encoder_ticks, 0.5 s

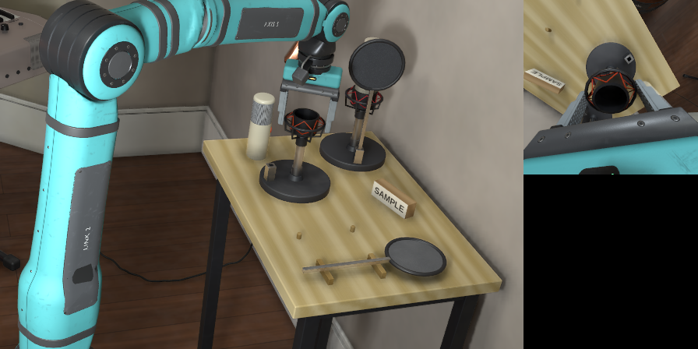R joints -37 1 100 0 79 -33, 546 359 148, 0 0 -100, -94 35 0, 84. Camera 50 -1130 944, 23 83 -51, 97 -20 12
1632,2057,3188,2046,2944,1674,84

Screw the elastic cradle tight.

1632,2056,3188,2046,2945,1685,97
